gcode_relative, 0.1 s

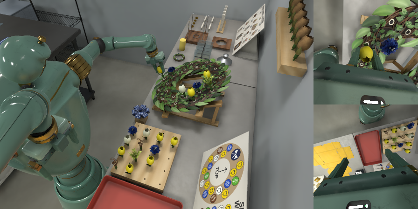R 307 -165 432, 0 0 -100, 0 100 0, 110. L 311 649 121, 35 1 -94, 94 1 35, 33. Base. Camera 662 -338 971, -24 62 -75, 94 35 -1

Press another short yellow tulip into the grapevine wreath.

T2 G91 G1 X0.7 Y-0.2 Z-2.6 A0.0 B0.0 C0.0 S28.7
